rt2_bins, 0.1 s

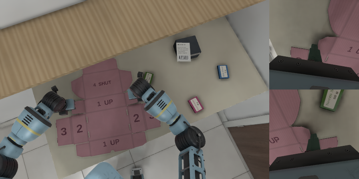R 573 -203 41, 2 -1 -100, 0 -100 1, 0. L 573 177 42, -1 0 -100, 0 -100 0, 0. Base. Camera 365 -133 1069, 24 -5 -97, -18 -98 1

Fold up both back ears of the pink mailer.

0 128 126 122 136 128 128 254 128 131 122 120 128 128 254 128 128 128
